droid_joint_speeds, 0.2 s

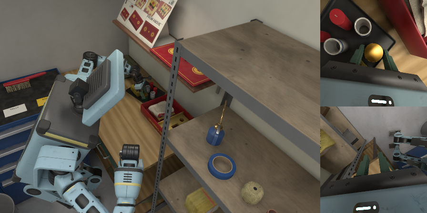R joints 105 51 -61 137 -83 109 -10, 352 -210 151, 0 0 -100, -100 -8 0, 26. L joints 113 94 -95 104 -88 57 -11, 454 532 43, 36 -13 -92, -34 -94 0, 50. Torso joints 370. Base. Camera 354 -795 1182, 12 72 -68, 99 -9 9

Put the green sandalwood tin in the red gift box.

[0.00, 0.00, 0.00, 0.00, 0.00, 0.00, 0.00, 0.76, 0.00, 0.00, 0.00, 0.00, 0.00, 0.00, 0.00, 0.61, 0.000, 0.000, 0.000, 0.00]
